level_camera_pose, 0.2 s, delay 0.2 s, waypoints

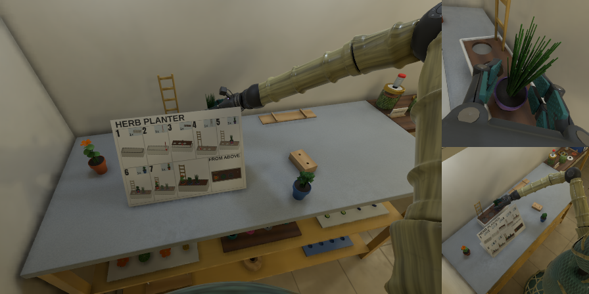R -46 520 770, -76 53 37, 44 1 90, 58. Base. Head -12 43. Camera 666, 0 69 73, 100 0 0
R489630443424553537544501590058 B500500500 E500500

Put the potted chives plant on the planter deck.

R488636442424553537544501590049 E503497
